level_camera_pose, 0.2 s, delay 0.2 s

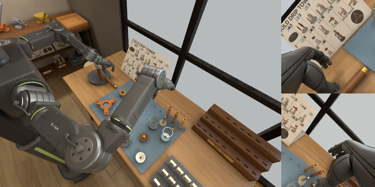R 114 485 395, 0 100 0, 74 0 67, 81, tips 13 -10 103, 18 89 104, 3 90 105, -11 90 102, -24 88 86. L -219 678 745, -1 100 0, -82 -1 -57, 42, tips 12 -12 105, 20 -67 106, 5 -67 105, -8 -34 55, -18 -33 50. Base. Camera 820, 2 78 62, 100 -3 0
R528621349500600500574500567081t500500500i500500500m500500500r500500500l500500500 L445670436499600500418499443042t500500500i500500500m500500500r500500500l500500500 B500500500

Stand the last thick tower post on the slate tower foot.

L446685433499600500436500423042i500501500
